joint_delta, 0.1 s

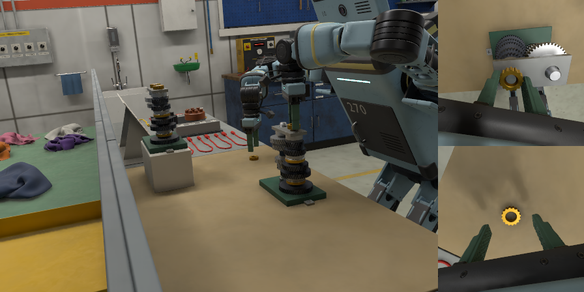R joints 126 68 -111 125 -95 77 -83, 405 -313 56, 0 0 -100, 63 77 0, 68. L joints 144 29 -101 110 -68 84 60, 436 93 225, 0 0 -100, -31 -95 0, 36. Torso joints 391. Base. Camera 969 1089 475, -28 -92 -26, -95 31 -8

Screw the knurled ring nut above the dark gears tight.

R498499499499499499499500 L473503528499482518233488 T501 B500500500
